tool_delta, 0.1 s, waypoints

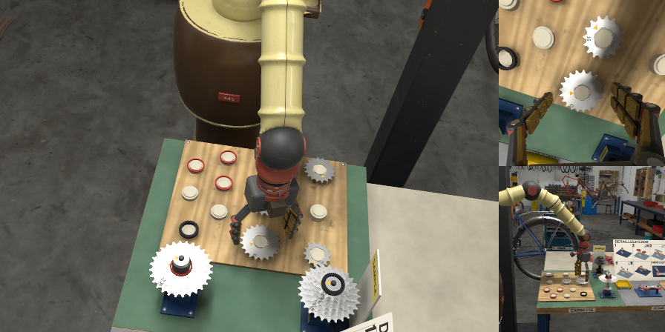R 123 972 616, 0 100 0, 96 0 29, 102. Base. Camera 1023, 8 77 63, 100 -10 0

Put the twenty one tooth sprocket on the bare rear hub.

R498501514 B501500500
